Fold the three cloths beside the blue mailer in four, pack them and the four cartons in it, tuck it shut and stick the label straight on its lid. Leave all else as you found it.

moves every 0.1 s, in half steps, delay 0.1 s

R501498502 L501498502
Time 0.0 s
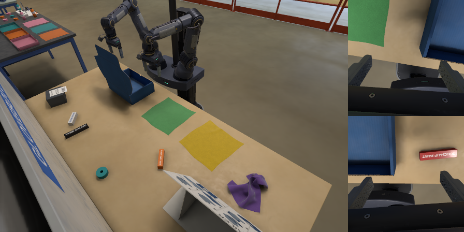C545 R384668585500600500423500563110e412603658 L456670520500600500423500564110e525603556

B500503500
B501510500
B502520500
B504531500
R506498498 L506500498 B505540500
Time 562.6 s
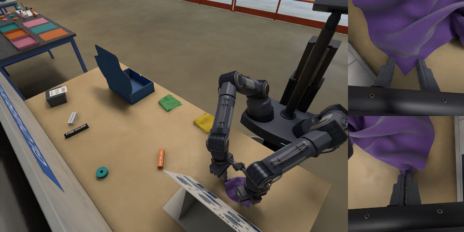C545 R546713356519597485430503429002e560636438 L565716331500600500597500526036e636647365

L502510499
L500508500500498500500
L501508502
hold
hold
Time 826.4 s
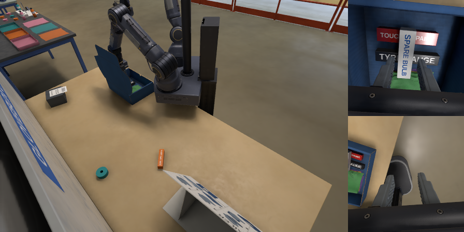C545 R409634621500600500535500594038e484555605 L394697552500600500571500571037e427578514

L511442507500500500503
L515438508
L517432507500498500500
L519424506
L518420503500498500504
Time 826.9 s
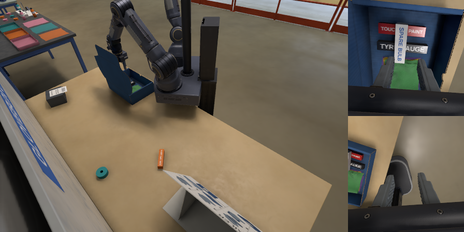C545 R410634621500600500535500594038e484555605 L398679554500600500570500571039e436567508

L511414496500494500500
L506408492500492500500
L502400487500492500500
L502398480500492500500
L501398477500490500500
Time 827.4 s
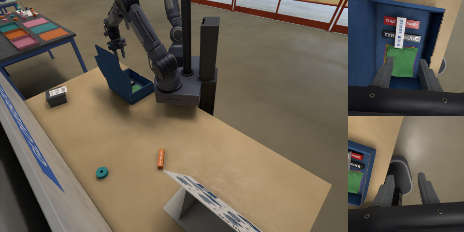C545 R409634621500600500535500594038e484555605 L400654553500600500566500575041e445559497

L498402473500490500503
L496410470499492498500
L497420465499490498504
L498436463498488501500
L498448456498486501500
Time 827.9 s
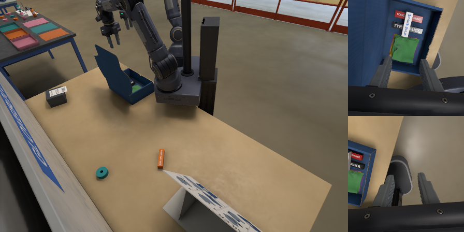C545 R409634621500600500535500594038e483555605 L399630545500600500558500581045e451554488

L494458443500480500500
L491464427500474500500
L490466413500472500500
L489470403500474500503
L492476397500474500500
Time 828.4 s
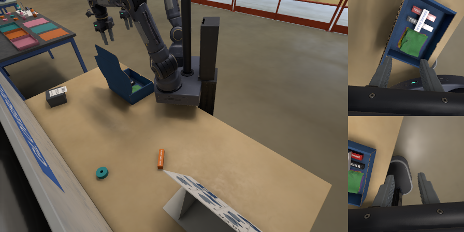C545 R409634621500600500535500594038e483555605 L396619527500600500540500592045e457552475

L494482397500474500500
L499490401500472500500
L504496408498472501500
L509504411497472499500
L511510412499470498500
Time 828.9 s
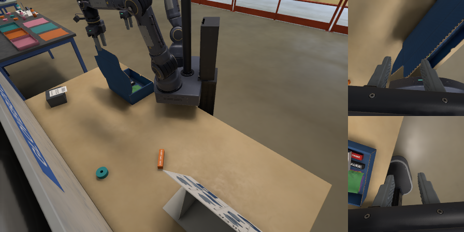C545 R409634621500600500535500594038e483555605 L395616502500600500518500598048e463552464

L513516410500470500500
L512520414500472500503
L510512448500484500500
L505504482
L502500499498500501500
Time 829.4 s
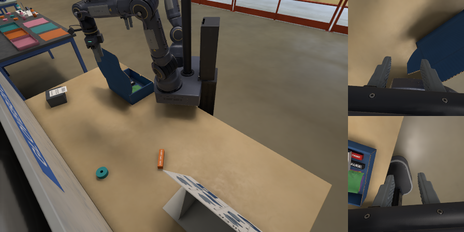C545 R410634621500600500535500594038e483555605 L397620481500600501493499600048e470553454

L501498502498500501503
hold
hold
hold
L511514463500488500500
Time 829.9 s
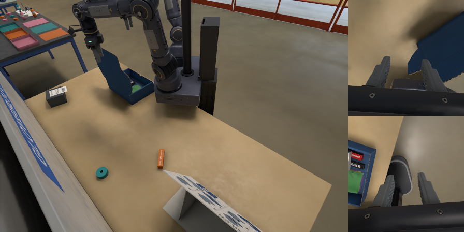C545 R409634621500600500535500594038e483555605 L397620481500600500493500600051e470553454

L519528424500474500500
L525534410500470500500
L528536411500470500500
L531538414500470500500
L533538420500470500500
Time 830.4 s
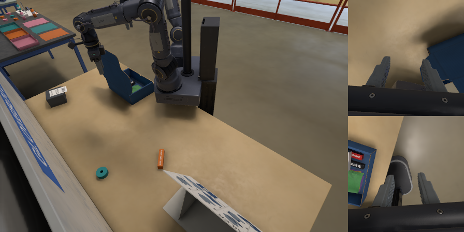C545 R409634621500600500535500594038e483555605 L403629459500600500467500594051e479554447

L536538423500470500500
L540536430500470500500
L546536434500470500500e537512477
L549536438498472501500e537512479
L550538441498474501500
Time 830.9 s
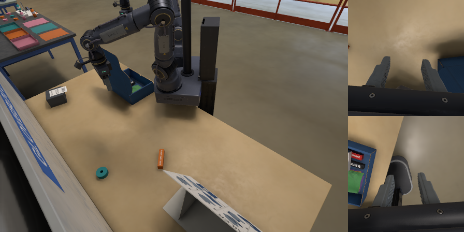C545 R409634621500600500535500594038e483555605 L414640440500600501442500581051e488557442

L552538441500474500500
L556540440500472500500
L557542437500472500500
L558544439498472501500
L558544439498472501500
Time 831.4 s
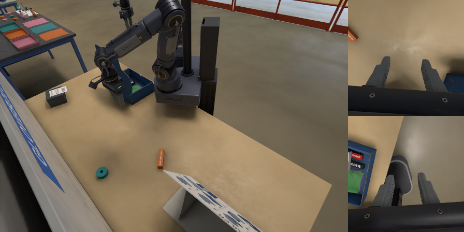C545 R409634621500600500535500594038e483555605 L428652423500600501423500564051e495558442

L559548441500472500500e501498504
L557548443500474500500e489496504
L556550446499474498500e477494506
L557552448497472499500e466496500
L553552449498472501500e485508480
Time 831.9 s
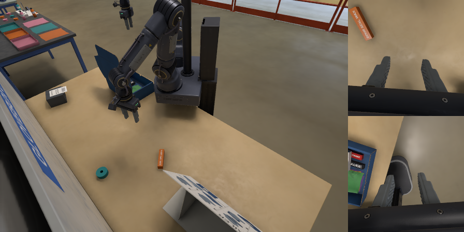C545 R410634621500600500535500594038e483555605 L442665408500600501410500544051e493557443

L552552453498474501500e510520459
L551554456500474500500
L548552461500476500500
L542554467500482500500
L538552475499486498500
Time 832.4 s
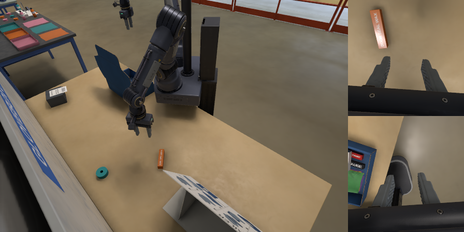C545 R410634621500600500535500594038e483555605 L455680396500600501402499521051e495563433

L535548478497488499500
L531546479498490501500
L529544484500490500500
L525540487500492500500
L523536488498494501500
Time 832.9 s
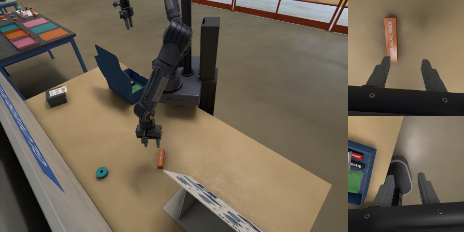C545 R410634621500600500535500594038e483555605 L464693391500600501401500511051e500572423

L520530491498494501500
L517528494500494500500
L513524494500494500500
L511518496
L510514497500498500500
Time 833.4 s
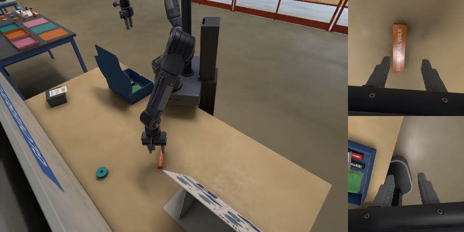C545 R410634621500600500535500594038e483555605 L468702388500600501400500506051e503579417

L508510498
L504504499500498500500
L502500499
hold
hold
hold
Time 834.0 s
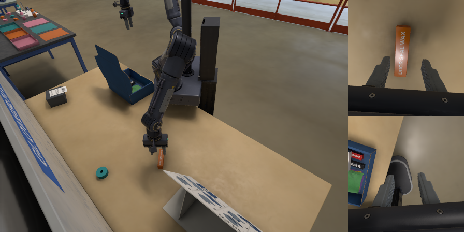C545 R410634621500600500535500594038e483555605 L469703388500600501400500504051e503580416

hold
L501498502
L501500504
hold
L501498502
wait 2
L506512500497500499500e504510494
L510528499497498499495e514526485
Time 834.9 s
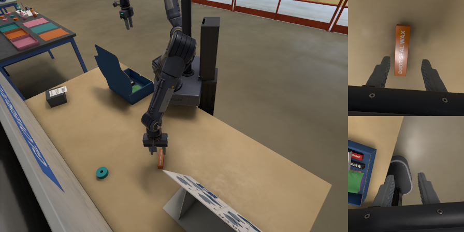C545 R410634621500600500535500594038e483555605 L469703388500600501400500504051e503580416

L511538501e520538479
L508542499500500500491e524544477
L506540500e523544480
L504534501e520538483
L503518501e512522492
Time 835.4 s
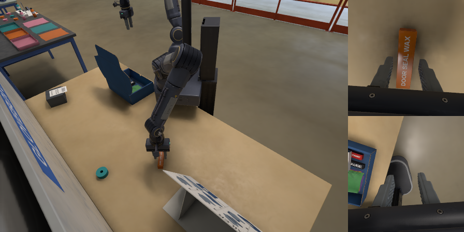C545 R410634621500600500535500594038e483555605 L471714388500600500400500504042e510592410

hold
hold
L500498500498500501491
hold
hold
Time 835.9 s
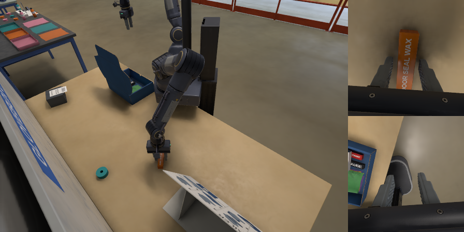C545 R410634621500600500535500594038e483555605 L471716388500600499400500504042e510593410

hold
L501498502500500500492
hold
L501498502500500500490
hold
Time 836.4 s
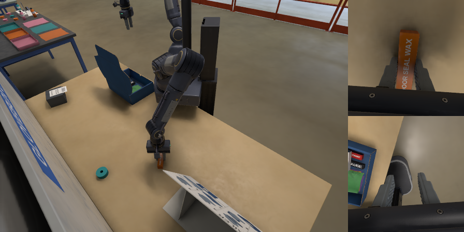C545 R410634621500600500535500594038e483555605 L471716388500600499400500504026e510593410

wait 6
L502496499
L502494499
L501488502
L501480502
L501474502
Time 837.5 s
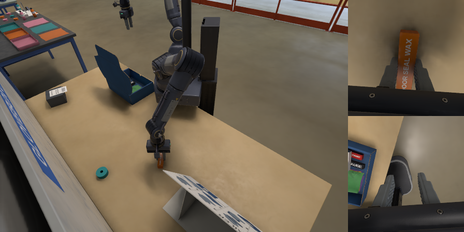C545 R410634621500600500535500594038e483555605 L471714388500600499400500504025e510591411

L501470502
L498464501
L496458501503500501500
L496452501
L495450504500502500500
